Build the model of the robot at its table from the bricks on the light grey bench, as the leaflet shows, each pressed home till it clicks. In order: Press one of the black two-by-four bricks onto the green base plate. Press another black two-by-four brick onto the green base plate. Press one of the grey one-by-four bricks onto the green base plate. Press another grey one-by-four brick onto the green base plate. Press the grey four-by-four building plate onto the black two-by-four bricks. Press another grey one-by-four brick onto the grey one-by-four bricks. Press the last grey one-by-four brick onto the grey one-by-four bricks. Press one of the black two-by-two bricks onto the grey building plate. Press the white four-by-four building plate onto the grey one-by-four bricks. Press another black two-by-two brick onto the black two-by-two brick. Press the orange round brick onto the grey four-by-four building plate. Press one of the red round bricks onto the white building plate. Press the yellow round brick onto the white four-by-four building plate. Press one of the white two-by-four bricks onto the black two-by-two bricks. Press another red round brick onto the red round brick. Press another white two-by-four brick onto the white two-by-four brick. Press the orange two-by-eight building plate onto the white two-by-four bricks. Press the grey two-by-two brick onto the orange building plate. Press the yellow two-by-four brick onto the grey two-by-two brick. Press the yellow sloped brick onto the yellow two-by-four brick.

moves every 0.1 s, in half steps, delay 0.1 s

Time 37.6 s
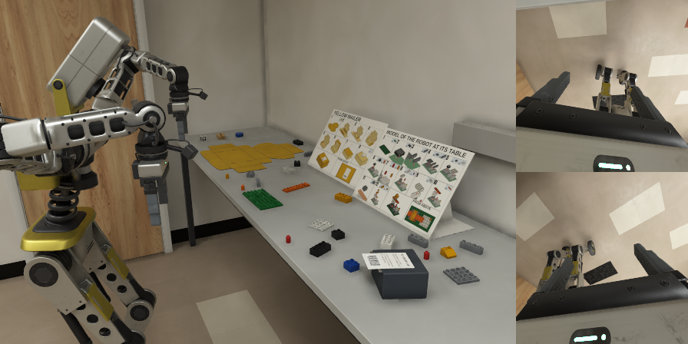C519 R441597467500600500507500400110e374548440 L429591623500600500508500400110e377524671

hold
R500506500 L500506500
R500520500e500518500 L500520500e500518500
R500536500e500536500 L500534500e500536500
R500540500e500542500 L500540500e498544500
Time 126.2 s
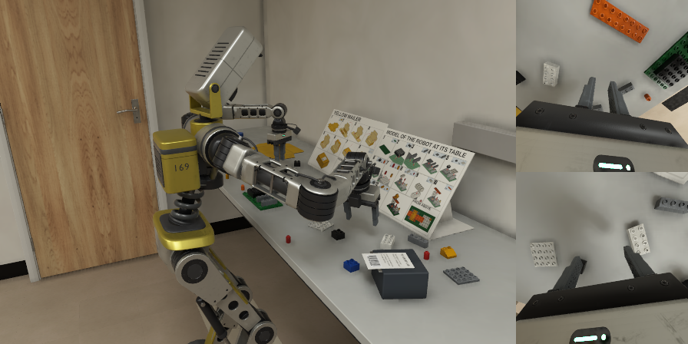C519 R578647549517596524580500440076e530596475 L519638692498600501431500428024e449584705

R571496417496530502500
R571496417497530501500
R573496418497532501500
R574498416498532503500
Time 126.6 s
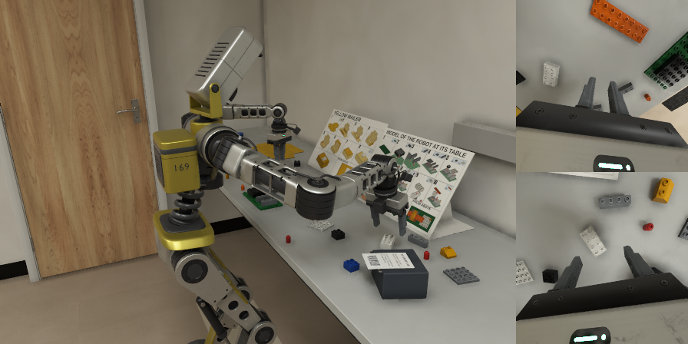C519 R594646531520596517564500423076e529595474 L519638692498600501431500428024e449584705

R571498417498530503500
R571498417496530502500
R573500418496532502500e531498534
R572502420499530502500e538494541
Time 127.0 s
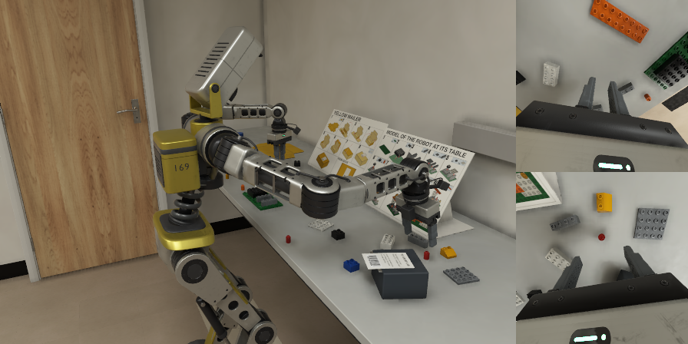C519 R611646513521597511544501410076e533596478 L519638692498600502431500428024e449584705

R566506426499528502500
R559510433497526501500
R540520455497518501500
R521530478497510501500
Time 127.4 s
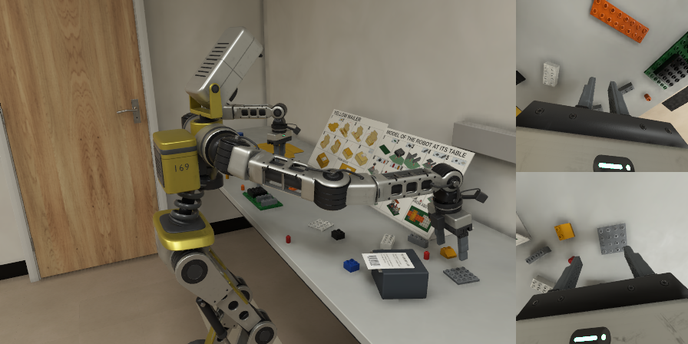C519 R625647497520598506524501403076e542594489 L519638692498600502431500428024e449584705

R510526492
hold
hold
hold
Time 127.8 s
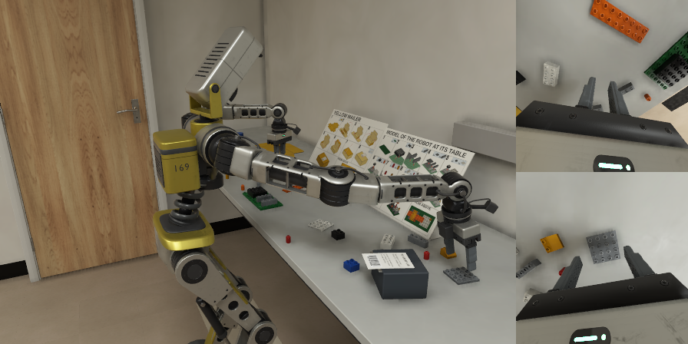C519 R628652494520598504519500402076e545595495 L519638692498600502431500428024e449584705

hold
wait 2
R504526498
R507552497500498500500
R506556499
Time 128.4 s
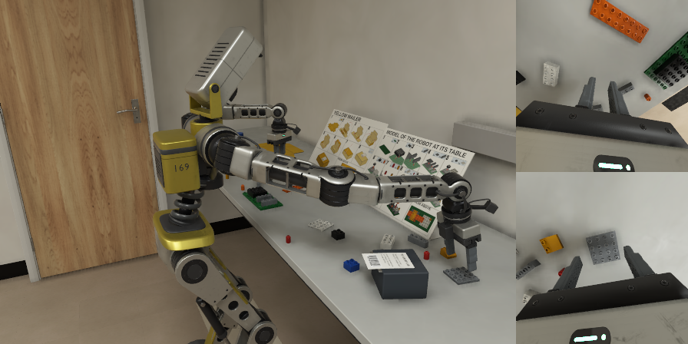C519 R628654494520598504519500402076e545596495 L519638692498600501431500428024e449584705

R503542499
R500522500
hold
hold
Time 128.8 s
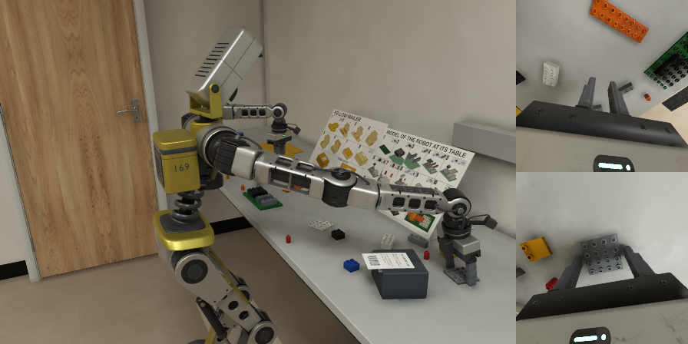C519 R629663494520598504520500402076e547599501 L519638692498600501431500428024e449584705

R501500498500500500460
R501500498500500500460
R501500503500500500460
R499500502500500500490
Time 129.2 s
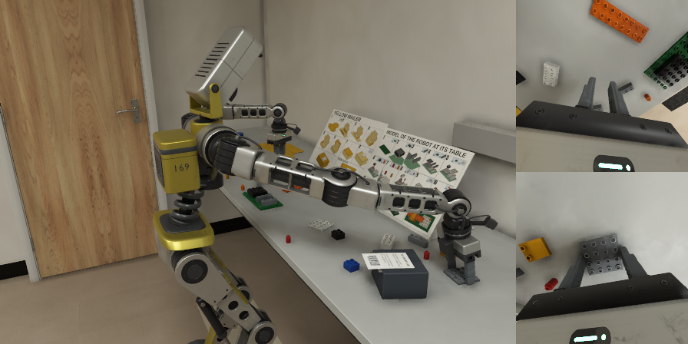C519 R629663493520598504520500402063e547599502 L519638692498600501431500428024e449584705

R498500499500500500490
R501500498500500500490
hold
hold
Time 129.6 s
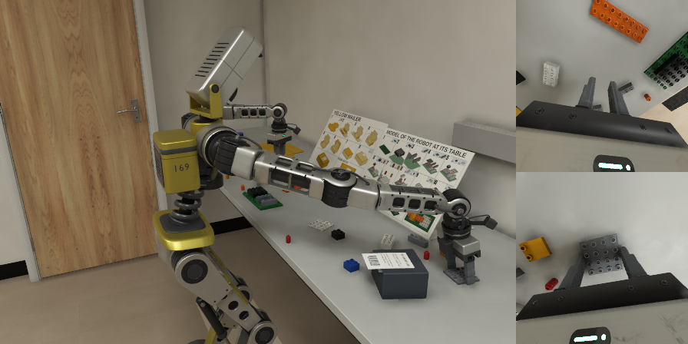C519 R629663493520598504520500402063e547599501 L519638692498600501431500428024e449584705

hold
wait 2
R497474505500496500500
R493450512500492500500
R478448524500488500500
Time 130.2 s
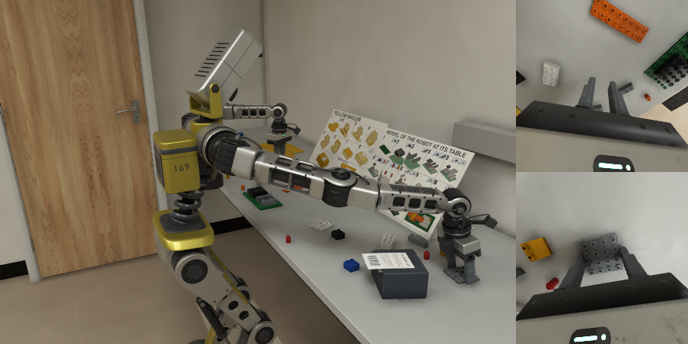C519 R629661494520598504522500402063e547598500 L519638692498600501431500428024e449584705

R465460544502484501500
R455470557502482501500e461494442
R444476571502478501500e464492449
R433484581502476501500e467494455
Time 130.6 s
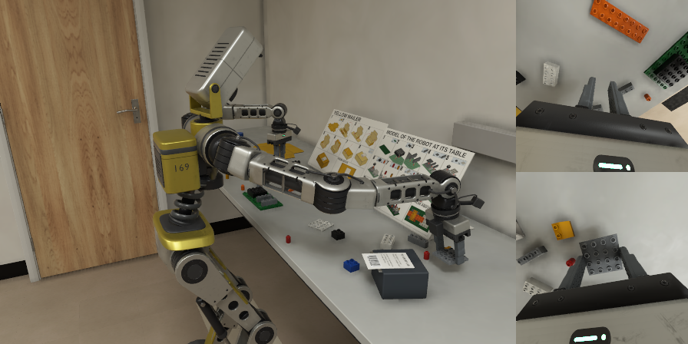C519 R622651502520598506532499405063e540597487 L519638692498600501431500428024e449584705

R431490587502474501500
R431496587502474501500
R431498587502474501500
R431498587502474501500
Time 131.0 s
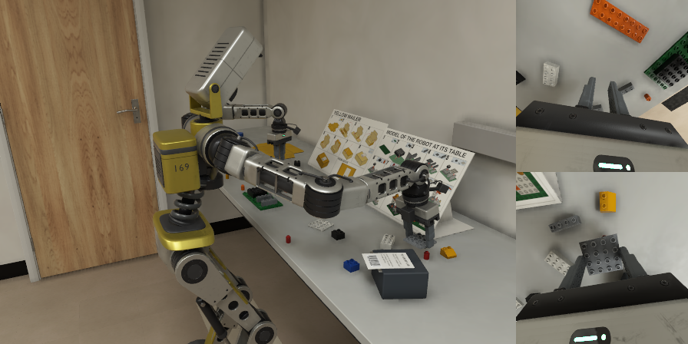C519 R607649520519598510549500413063e534596479 L519638692498600501431500428024e449584705

R434498586499474502500
R433500588499474502500
R431500587502474501500
R432498585502474501500
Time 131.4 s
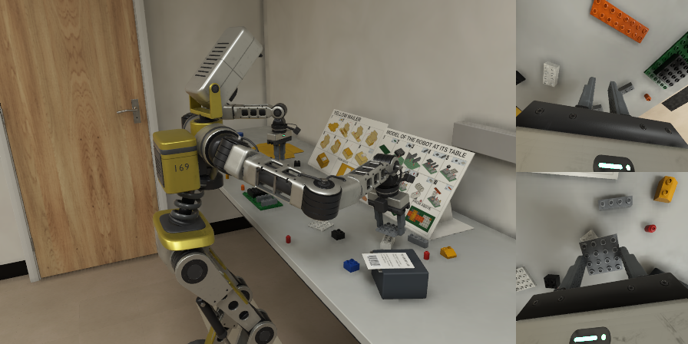C519 R592648538516598513565499424063e533597479 L519638692498600501431500428024e449584705

R432498585502474501500e516506520
R431500587500474500500e522506528
R431498587500474500500
R432500585501474503500
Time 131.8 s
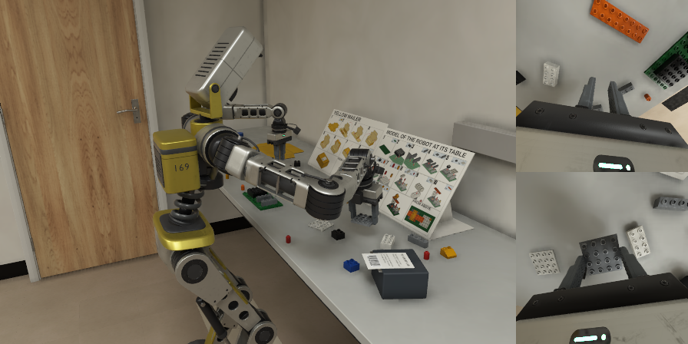C519 R577648556513598516578499438063e537599483 L519638692498600502431500428024e449584705

R433498583501474503500
R432498585500474500500
R432498585500476500500
R432498585500476500500
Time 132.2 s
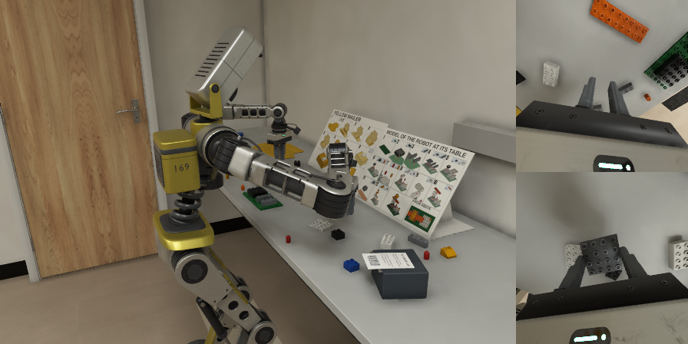C519 R561648574509598518589500455063e543603494 L519638692498600502431500428024e449584705

R432498585500474500500
R432498585500474500500
R431498584502474501500e521506584
R432498582502474501500
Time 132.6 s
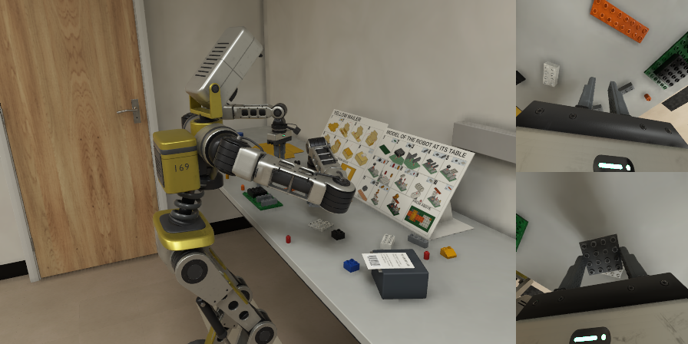C519 R546647592506598519596500472063e548607511 L519638692498600502431500428024e449584705

R433498583502476501500
R432498585500476500500
R432498585500474500500
R431498584500474500500
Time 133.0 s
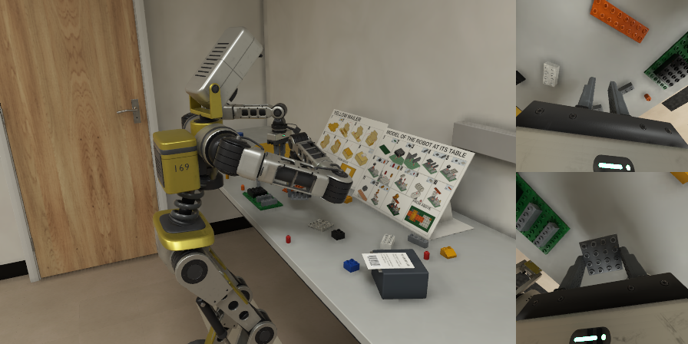C519 R531647610502598520600500491063e550608531 L519638692498600502431500428024e449584705

R432498582502474501500
R432498582502474501500
R431500584502474501500
R432500585501476498500
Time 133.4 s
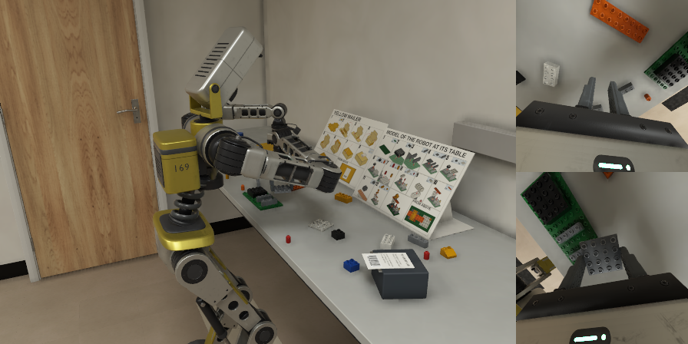C519 R515647628497598520599501511063e545608552 L519638692498600502431500428024e449584705

R433502583501476498500
R433504581502476501500
R439510575502476501500
R451520559502480501500
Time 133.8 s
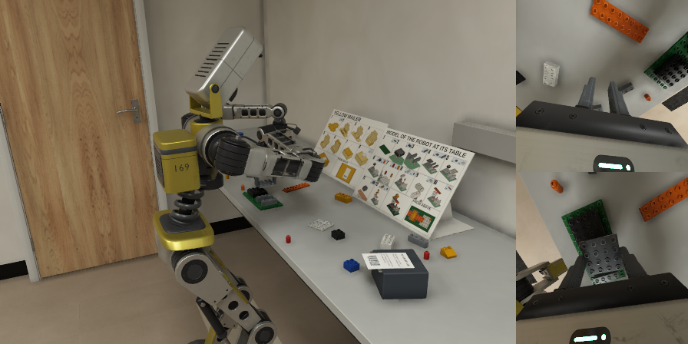C519 R500647646494598519596500529063e535606572 L519638692498600502431500428024e449584705

R473530532
R492532509501496498500
R502518501
hold
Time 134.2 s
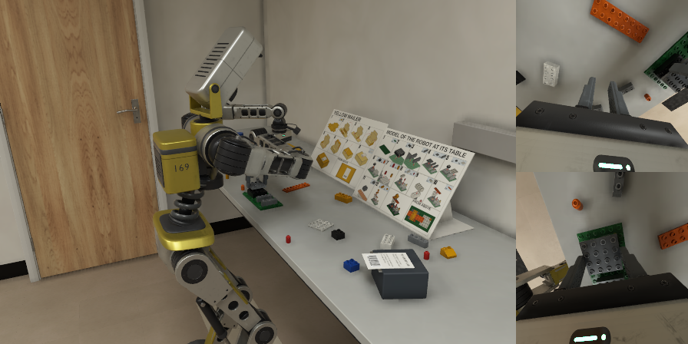C519 R493653654492598519593500538063e528608579 L519638692498600502431500428024e449584705

hold
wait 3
R501508498
R501514498499502502500
R502514501
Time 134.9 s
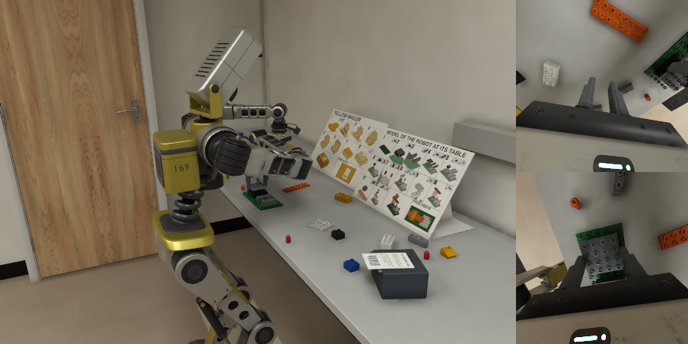C519 R493654654493598519592500538063e528608579 L519638692498600501431500428024e449584705

R502512501
R501512498
R502516497
R502522497
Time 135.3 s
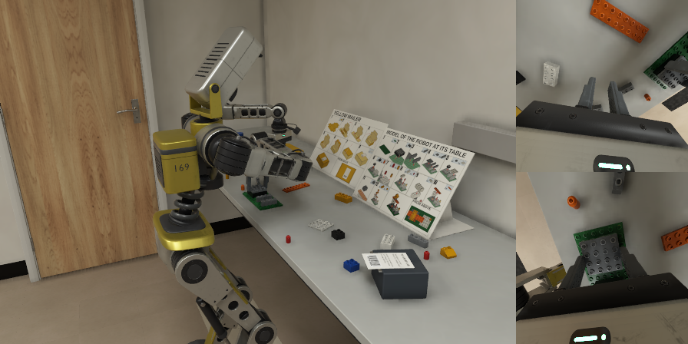C519 R493656654492598519593500537063e528609578 L519638692498600502431500428024e449584705

R505528496
R505534496
R506540494
R506540494
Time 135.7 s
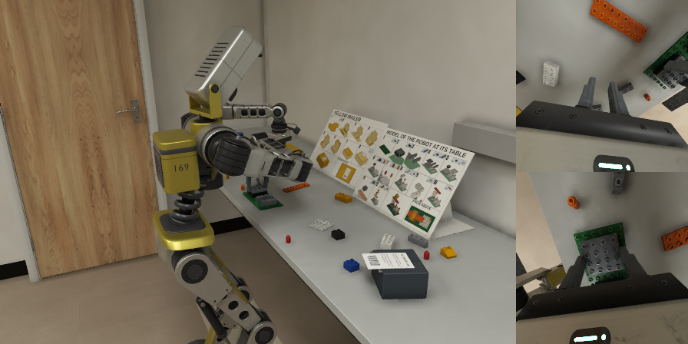C519 R493656654492597521593500537063e528610578 L519638692498600502431500428024e449584705

hold
hold
R502520497
R501506498e498490506
R501498498496500500500
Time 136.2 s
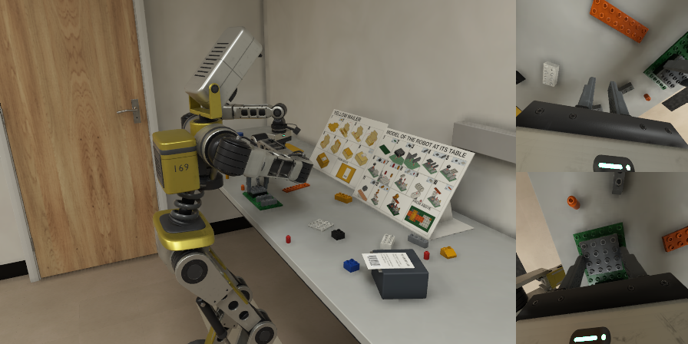C519 R493656654491597521593500538063e528610577 L519638692498600502431500428024e449584705

R501494498
R498492499
hold
hold
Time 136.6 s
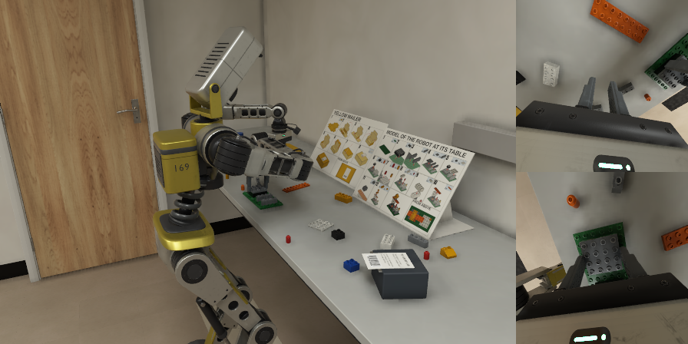C519 R494656654492598519593501537063e529608578 L519638692498600501431500428024e449584705

hold
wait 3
R500506500
R500510500
hold
